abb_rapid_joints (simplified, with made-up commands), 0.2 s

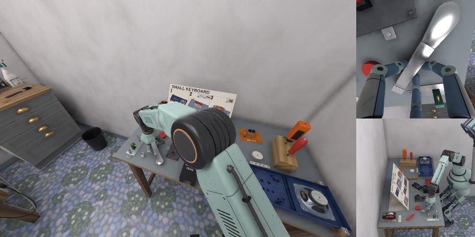R joints -37 40 74 -10 55 -74, 481 362 26, 7 1 -100, -43 90 -2, 30, tips 0 -27 147, 18 12 145, -17 11 145. Torso joints 211. Base. Camera 60 210 617, 75 0 -66, 0 -100 0
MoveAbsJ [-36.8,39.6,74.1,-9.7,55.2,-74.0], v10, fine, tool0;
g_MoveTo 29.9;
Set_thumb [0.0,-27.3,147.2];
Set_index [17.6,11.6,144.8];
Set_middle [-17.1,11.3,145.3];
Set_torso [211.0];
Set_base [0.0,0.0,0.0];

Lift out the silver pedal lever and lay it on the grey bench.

MoveAbsJ [-36.9,40.2,74.6,-10.3,53.9,-73.4], v50, fine, tool0;
g_MoveTo 14.5;
Set_thumb [0.0,-12.3,141.2];
Set_index [17.6,2.6,143.8];
Set_middle [-15.8,1.7,143.1];
Set_base [-0.1,0.1,0.0];
